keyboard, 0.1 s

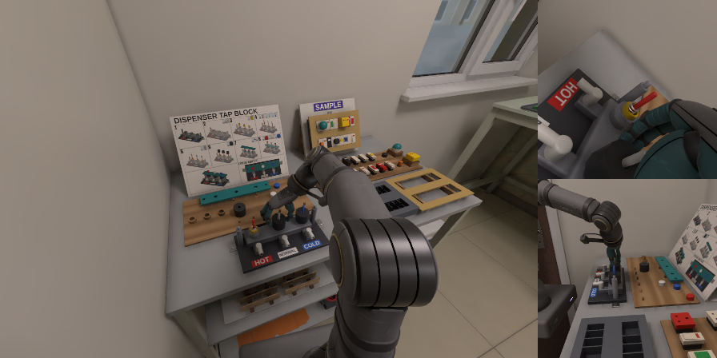R 29 465 398, 0 100 1, -99 0 -16, 44, tips 12 11 104, 18 67 105, 3 68 105. Camera 538, 0 62 79, 100 0 0

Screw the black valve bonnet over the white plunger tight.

> e1 x10 thumb 0 1 0 index 0 -1 0 middle 0 -1 0
